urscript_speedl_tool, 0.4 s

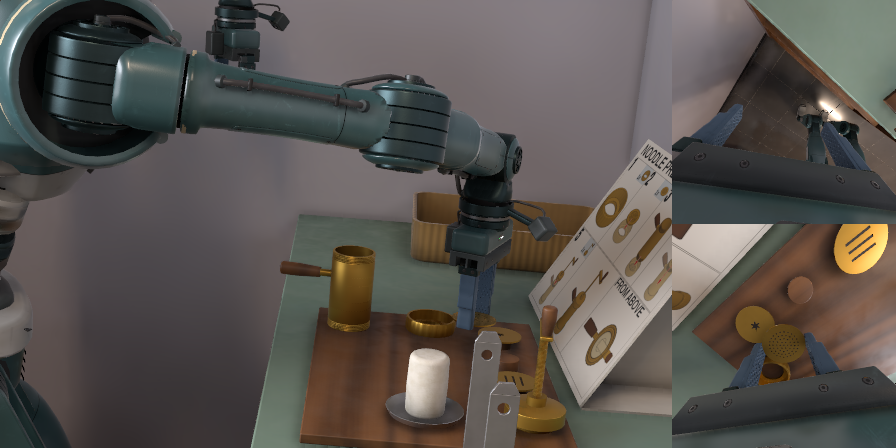R 216 464 1385, 0 100 0, -44 0 -90, 56. L -149 278 1819, 0 100 0, 40 0 -91, 110. Base. Camera 1328, 2 25 97, 100 -7 0

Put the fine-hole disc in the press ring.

speedl(in_tool([-0.144, -0.090, 0.003, 0.00, 0.00, -0.96]), a=5) # right
rq_move(137) # right
speedl(in_tool([0.000, 0.000, 0.000, 0.00, 0.00, 0.00]), a=5) # left
rq_move(0) # left
set_base([0.000, 0.000, 0.000])
